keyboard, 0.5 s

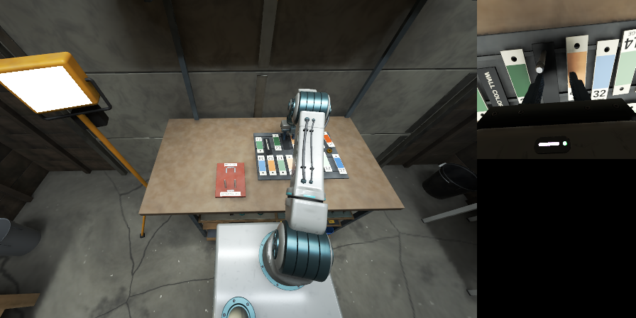R 298 750 705, 6 100 1, 100 -6 2, 44. Base. Camera 795, 0 81 59, 100 0 0

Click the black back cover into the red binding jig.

> a11 r8 s1 j3
